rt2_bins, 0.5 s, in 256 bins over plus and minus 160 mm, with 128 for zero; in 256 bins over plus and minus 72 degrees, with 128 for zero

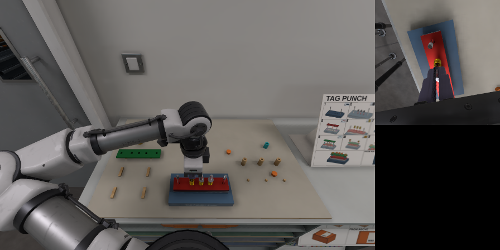R 518 -16 1008, -1 0 -100, 100 -1 -1, 7. Base. Head 0 42. Camera 254 0 1455, 74 0 -67, 0 -100 0

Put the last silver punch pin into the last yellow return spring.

0 128 128 119 128 128 128 255 128 128 128 128 128
